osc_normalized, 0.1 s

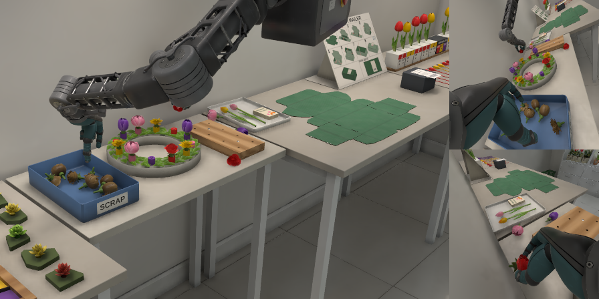R 503 -216 82, 45 -35 -82, -87 -36 -33, 17, tips 15 24 124, 15 69 125, 6 44 66, -10 42 59. L 418 398 166, 0 -1 -100, -32 95 -1, 48, tips 15 -4 124, 15 -89 125, 6 -44 74, -10 -41 66. Base. Camera -508 1560 866, 38 -82 -43, -90 -44 4

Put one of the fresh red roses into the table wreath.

[-0.014, 0.037, 0.004, 0.068, -0.003, -0.092, 0.95, 0.000, 0.000, 0.000, 0.000, 0.000, 0.000, 0.000, 0.000, 0.000, 0.000, 0.000, 0.000, 0.000, 0.000, 0.000, 0.000, 0.000, 0.000, 0.01, 0.000, 0.000, 0.000, 0.000, 0.000, 0.000, 0.000, 0.000, 0.000, 0.000, 0.000, 0.000, 0.000, 0.000, 0.000]
